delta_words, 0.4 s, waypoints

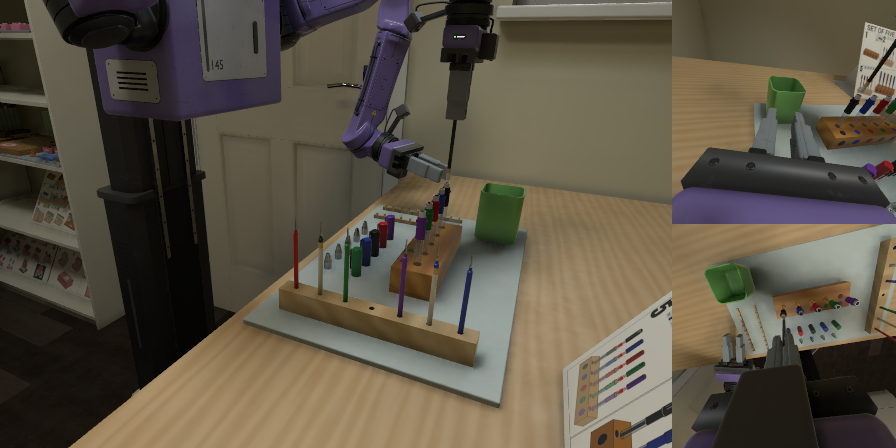R 194 83 698, 0 100 0, -43 0 -90, 5. L 218 224 850, 74 21 -64, -65 0 -76, 23. Base. Camera 333, 1 37 93, 100 -2 0

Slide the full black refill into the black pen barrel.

R down 8 tipaway 0 close 4 L near 1 B500500500
